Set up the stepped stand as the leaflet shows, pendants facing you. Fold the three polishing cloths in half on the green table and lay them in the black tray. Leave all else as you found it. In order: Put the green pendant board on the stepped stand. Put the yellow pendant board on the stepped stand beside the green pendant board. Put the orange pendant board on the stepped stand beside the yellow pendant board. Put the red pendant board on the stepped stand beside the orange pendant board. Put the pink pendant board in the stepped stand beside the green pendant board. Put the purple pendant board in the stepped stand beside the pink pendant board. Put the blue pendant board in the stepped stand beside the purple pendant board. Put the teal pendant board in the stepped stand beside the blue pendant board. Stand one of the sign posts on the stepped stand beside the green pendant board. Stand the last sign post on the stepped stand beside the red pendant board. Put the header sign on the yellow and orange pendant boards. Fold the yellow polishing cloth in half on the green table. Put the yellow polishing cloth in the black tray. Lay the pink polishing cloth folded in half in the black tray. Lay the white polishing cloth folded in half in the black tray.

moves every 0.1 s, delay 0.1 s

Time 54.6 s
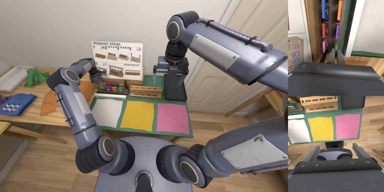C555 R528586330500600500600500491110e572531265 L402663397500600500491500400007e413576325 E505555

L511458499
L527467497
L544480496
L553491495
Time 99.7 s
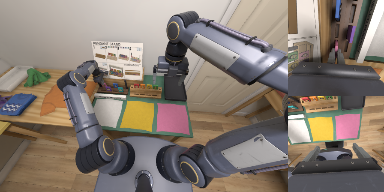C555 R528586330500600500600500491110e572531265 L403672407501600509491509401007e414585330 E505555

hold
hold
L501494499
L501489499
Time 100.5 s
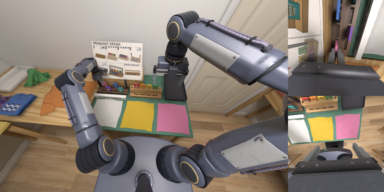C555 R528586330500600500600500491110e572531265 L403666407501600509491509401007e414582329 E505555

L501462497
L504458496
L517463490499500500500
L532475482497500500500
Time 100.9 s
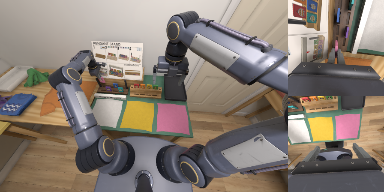C555 R528586330500600500600500491110e572531265 L404650406501600509491509401007e415575326 E505555

L542487477496500500500
L546495476496500500500
L549499475496500500500e511481491
L548499477497500500500
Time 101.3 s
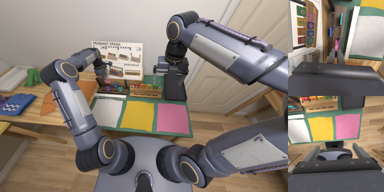C555 R527586330500600500600500491110e572531265 L421646397501600504491504401007e420563321 E505555

L550499480497500500500
L552500483
L553501487498500500500
L552501490
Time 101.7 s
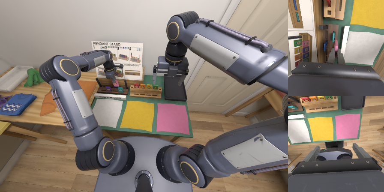C555 R527586330500600500600500491110e572531265 L442646390500600501491501400007e426557318 E505555

L552502493
L553502494
L553501494
L554501494
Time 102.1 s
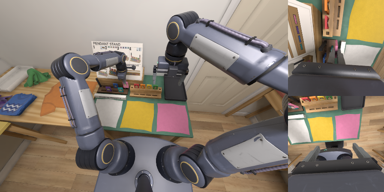C555 R527586330500600500600500491110e572531265 L464647387500600500491500400007e435556320 E505555

L552501495
L553502495
L552502495
L552502494
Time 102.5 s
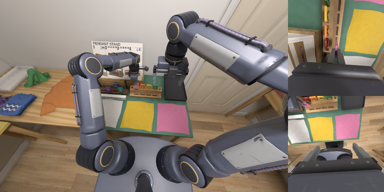C555 R527586330500600500600500491110e572531265 L486648385500600500491500400007e446558324 E505555

L552501494
L551501495
L551502495
L547504495
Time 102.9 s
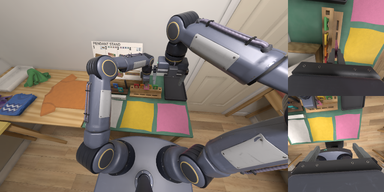C555 R527586330500600500600500491110e572531265 L508649383500600500491500400007e459561326 E505555

L539509495
L529515496
L519521498
L512524498
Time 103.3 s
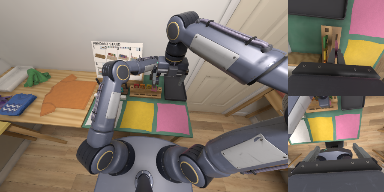C555 R527586330500600500600500491110e572531265 L523654381500600500491500400007e471567328 E505555

L505525499
L501524499
L499519500
L499513499
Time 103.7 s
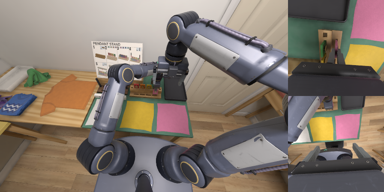C555 R527586330500600500600500491110e572531265 L525664381500600499491500400007e475573330 E505555

L500506499
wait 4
L499499499
L498499499
hold
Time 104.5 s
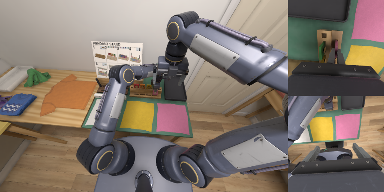C555 R527586330500600500600500491110e572531265 L525667381500600500491500400007e475574331 E505555

hold
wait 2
L499501498
L498503498
L498505498
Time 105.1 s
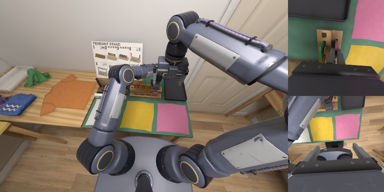C555 R527586330500600500600500491110e572531265 L525667381500600500491500400007e475574331 E505555

L499505499
L500505499
L500504500
L500504499
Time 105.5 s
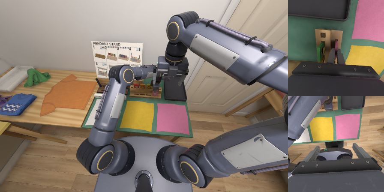C555 R527586330500600500600500491110e572531265 L525669381500600500491500400007e475575331 E505555

L499505499
L499505499
L499505499
L500504499
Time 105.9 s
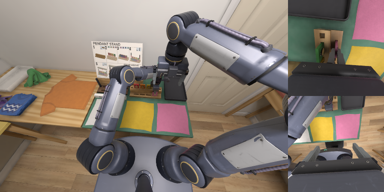C555 R527586330500600500600500491110e572531265 L525672381500600500491500400007e475576332 E505555

L499504499
L499499499
hold
hold
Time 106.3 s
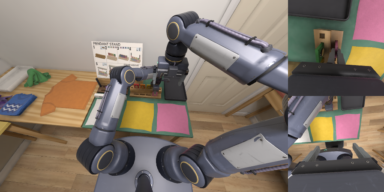C555 R527586330500600500600500491110e572531265 L525672381500600500491500400007e475577332 E505555

hold
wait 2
L500499499500500500511
hold
hold
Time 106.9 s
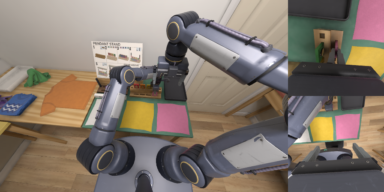C555 R527586330500600500600500491110e572531265 L525672381500600500491500400007e475577332 E505555

hold
hold
hold
L499495499
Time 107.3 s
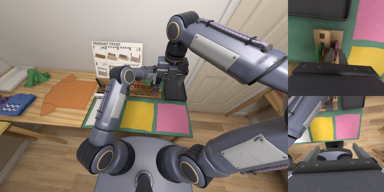C555 R527586330500600500600500491110e572531265 L525672381500600500491500400018e475577332 E505555

L499489499
L499481499
L497475499
L487473501
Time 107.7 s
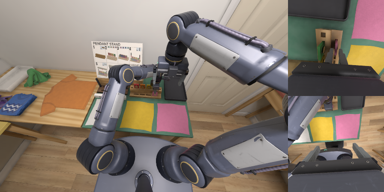C555 R527586330500600500600500491110e572531265 L524667381500600500491500400018e475574331 E505555

L475476503
L461485504
L452493505
L449499506
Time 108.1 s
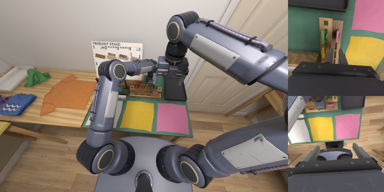C555 R527586330500600500600500491110e572531265 L513659382500600500491500400018e467568329 E505555

L448499506500500500503
L447499506
L447499506
L448500506
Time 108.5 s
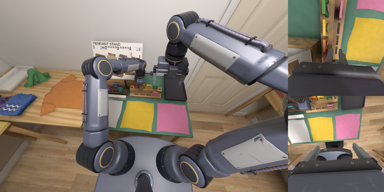C555 R527586330500600500600500491110e572531265 L491659385501600500491500400018e453563328 E505555

L448499506
L447499506501500501500
L449499505
L448499506
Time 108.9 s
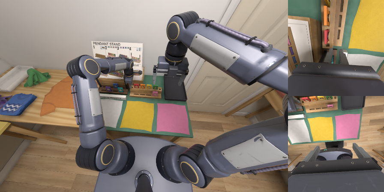C555 R527586330500600500600500491110e572531265 L469659388500600500491500400021e441562326 E505555

L449499507
L449499506
L449499505500500500503
L448499506
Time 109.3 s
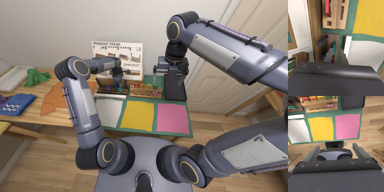C555 R527586330500600500600500491110e572531265 L448659391500600500491500400021e431563324 E505555

L448499506
L451499506
L453501505
L461507504
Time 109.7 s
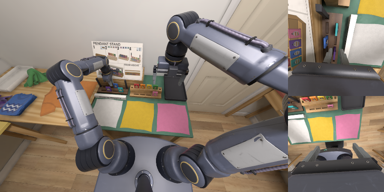C555 R528586330500600500600500491110e572531265 L427659394500600500491500400024e422566323 E505555

L471514503
L484520502
L495521500
L500519499
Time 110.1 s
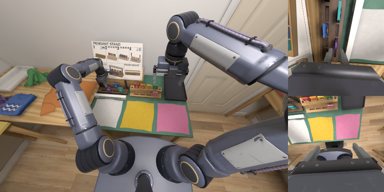C555 R528586330500600500600500491110e572531265 L416664396500600500491500400024e417571325 E505555

L501514499
L501511499
L501509499
L501505499
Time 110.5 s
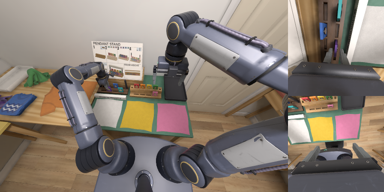C555 R528586330500600500600500491110e572531265 L416672396500600500491500400024e417575326 E505555

hold
hold
L501499499500500500493
hold
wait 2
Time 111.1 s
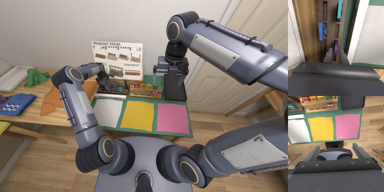C555 R528586330500600500600500491110e572531265 L416673396500600500491500400024e417576327 E505555

L500499499500500500493
L500499499500500500493
L500499499500500500495
L501499499500500500497
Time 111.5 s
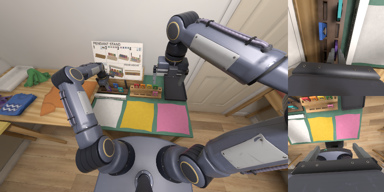C555 R528586330500600500600500491110e572531265 L416673396500600500491500400008e417576327 E505555

L501499499500500500497
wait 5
L501499499
hold
hold
L501493499
L501488499
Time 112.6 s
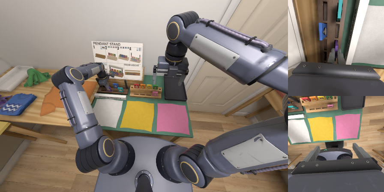C555 R528586330500600500600500491110e572531265 L416673396500600500491500400007e417576327 E505555

L501483499
L501480499
L501473499
L501468499
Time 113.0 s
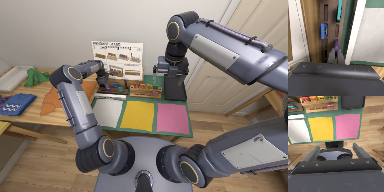C555 R528586330500600500600500491110e572531265 L416667396500600500491500400007e417573325 E505555

L503461498
L509458497
L526468494
L543485491
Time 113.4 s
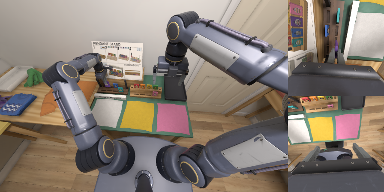C555 R528586330500600500600500491110e572531265 L418652395500600500491500400007e419566321 E505555

L553496490
L554498490
L553499489
L553499489
